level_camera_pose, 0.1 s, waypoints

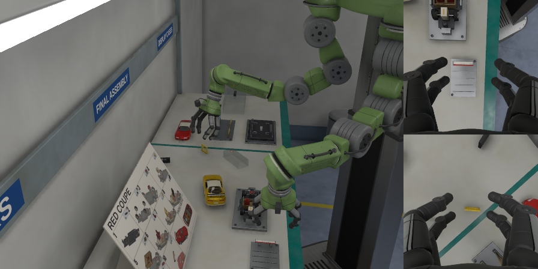R 2 780 1602, -30 93 -22, -65 -3 76, 56, tips 18 -36 146, 18 36 147, -18 36 147, -18 -36 147. L 210 753 996, 6 92 39, 99 0 -14, 75, tips 18 46 147, 18 -46 147, -18 -46 147, -18 46 147. Base. Camera 875, 0 44 90, 100 0 0
R501695651470593478435497576056t500500500i500500500m500500500r500500500 L552688499506592539599500486075t500500500i500500500m500500500r500500500 B500500500

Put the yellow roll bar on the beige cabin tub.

R499702653469592477442501582056 L553688499505592538599500486076
